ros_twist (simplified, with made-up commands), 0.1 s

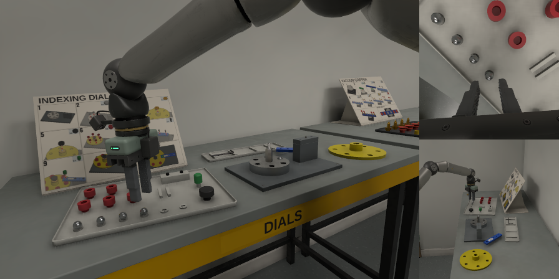R 526 -458 60, 0 0 -100, -69 -73 0, 29. Camera 587 10 260, -42 -88 -22, -89 44 -6

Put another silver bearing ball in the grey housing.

twist: {linear: {x: -0.004, y: -0.004, z: -0.074}, angular: {x: 0.00, y: 0.00, z: 0.00}}
gripper: {position: 0.029}
